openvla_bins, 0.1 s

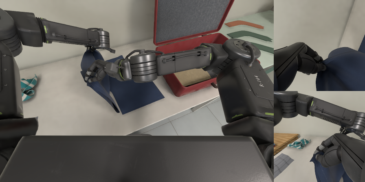R -164 -37 335, -74 59 32, -49 -80 36, 0, tips 11 40 100, 19 49 106, 3 49 106, -11 42 102, -23 42 92. L -275 -254 585, -63 35 69, 19 94 -30, 0, tips 14 -34 105, 18 -47 107, 4 -45 106, -10 -39 103, -24 -40 92. Base. Head 0 60. Camera 1313, 0 -50 -87

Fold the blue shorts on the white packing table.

128 128 128 128 128 128 0 128 128 128 128 128 128 128 128 128 128 128 128 128 128 128 128 128 128 128 128 128 0 128 128 128 128 128 128 128 128 128 128 128 128 128 128 128 128 128 128 128 128
